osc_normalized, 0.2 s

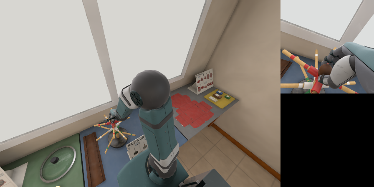R 473 137 325, 7 34 -94, 98 -18 0, 25, tips 14 26 124, 24 64 125, 6 68 125. Base. Camera 13 134 966, 65 -35 -67, -48 -88 0

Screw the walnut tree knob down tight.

[0.003, 0.001, -0.001, 0.004, -0.005, -0.013, 0.79, 0.000, 0.000, 0.000, 0.000, 0.000, 0.000, 0.000, 0.000, 0.000, 0.000, 0.000, 0.000]
